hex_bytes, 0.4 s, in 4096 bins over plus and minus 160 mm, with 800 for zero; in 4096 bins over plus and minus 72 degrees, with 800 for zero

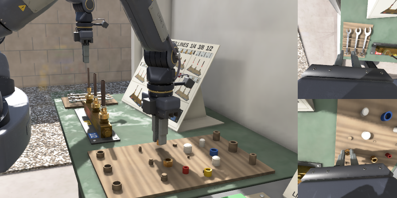R 31 316 785, 0 100 0, 55 0 -83, 16. L -263 181 1326, 0 100 0, 35 0 -94, 24. Base. Camera 1131, 0 26 97, 100 -1 0

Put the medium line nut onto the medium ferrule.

84A72150A7FE803685E99800800800800800800C8C800800800
